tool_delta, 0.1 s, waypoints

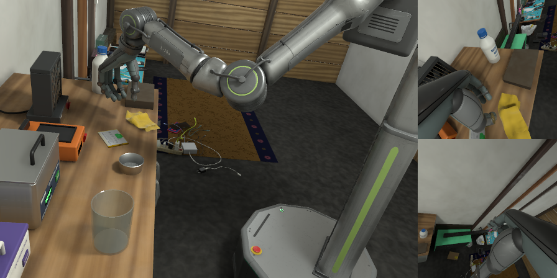R 52 -360 1466, 0 100 0, -87 0 50, 114, tips 18 -13 147, 25 124 148, 5 125 149, -15 125 145, -33 123 122. L -171 472 1018, 25 97 -6, 82 -24 -52, 30, tips 18 -32 148, 25 -79 149, 5 -80 149, -15 -80 145, -33 -83 130. Camera 1365, 8 50 86, 99 -17 0

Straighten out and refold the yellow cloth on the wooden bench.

R500500500500500500500t500500500 L497506500516492521501t500499500i500501500m500499500r500501500l500501500
